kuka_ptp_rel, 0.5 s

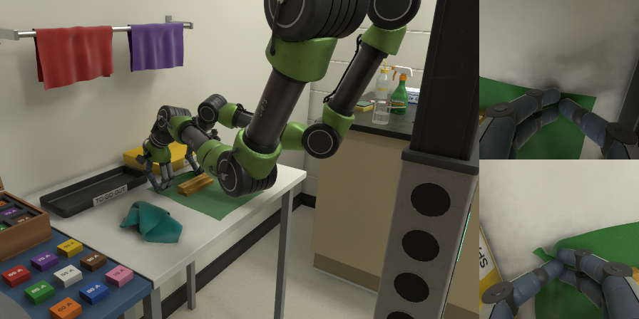R joints -12 15 89 -12 -65 -162, 616 -132 15, 0 0 -100, -100 9 0, 0, tips 0 -5 142, 12 6 144, -12 5 144. L joints -21 20 81 -17 -64 -155, 627 40 16, 0 0 -100, 100 3 0, 0, tips 0 9 144, 12 -7 145, -12 -7 145. Torso joints 660. Base. Camera -187 822 549, 52 -77 -37, -83 -56 2

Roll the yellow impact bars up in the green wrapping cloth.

R: PTP_REL {A1 -0.03, A2 -0.11, A3 0.14, A4 -0.01, A5 -0.04, A6 0.02}
R: SET_thumb({thumb_x 0.0, thumb_y 1.2, thumb_z -0.6})
R: SET_middle({middle_x 0.0, middle_y -1.7, middle_z -0.4})
L: PTP_REL {A1 -0.07, A2 -0.21, A3 0.41, A4 -0.01, A5 -0.22, A6 0.01}
L: SET_thumb({thumb_x 0.0, thumb_y -6.0, thumb_z 1.3})
L: SET_index({index_x 0.0, index_y 5.9, index_z 1.6})
L: SET_middle({middle_x 0.0, middle_y 6.1, middle_z 1.5})
